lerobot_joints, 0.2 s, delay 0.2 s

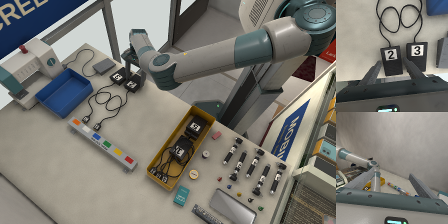R joints 51 32 -15 88 -64 82 -41, 659 -155 527, 3 99 -13, 99 -4 -14, 128. L joints 68 2 -105 76 62 -79 -45, 592 -37 34, 14 18 -98, 79 -61 0, 81. Torso joints 925. Camera 553 672 966, -11 -47 -87, -99 11 6
{"right_j1.pos": 50.5, "right_j2.pos": 31.9, "right_j3.pos": -15.2, "right_j4.pos": 87.8, "right_j5.pos": -63.7, "right_j6.pos": 82.3, "right_j7.pos": -40.5, "right_grip.pos": 100, "left_j1.pos": 68.1, "left_j2.pos": 1.9, "left_j3.pos": -105.1, "left_j4.pos": 75.5, "left_j5.pos": 61.7, "left_j6.pos": -78.9, "left_j7.pos": -45.4, "left_grip.pos": 63, "t1.pos": 925.2}

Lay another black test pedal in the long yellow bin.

{"right_j1.pos": 50.5, "right_j2.pos": 31.9, "right_j3.pos": -15.2, "right_j4.pos": 87.8, "right_j5.pos": -63.7, "right_j6.pos": 82.3, "right_j7.pos": -40.5, "right_grip.pos": 100, "left_j1.pos": 67.1, "left_j2.pos": 1.6, "left_j3.pos": -105.5, "left_j4.pos": 74.1, "left_j5.pos": 60.8, "left_j6.pos": -77.7, "left_j7.pos": -45.7, "left_grip.pos": 63, "t1.pos": 925.2}
